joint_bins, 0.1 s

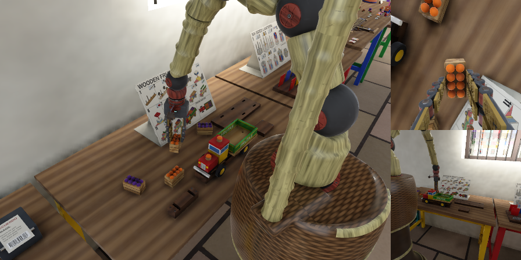R joints -9 32 39 87 0 21 54, 572 91 92, 1 0 -100, 70 71 1, 39. Torso joints 387. Base. Camera -237 570 871, 64 -46 -62, -55 -83 4

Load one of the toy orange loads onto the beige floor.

131 120 126 133 127 135 127 57 128 128 128 128
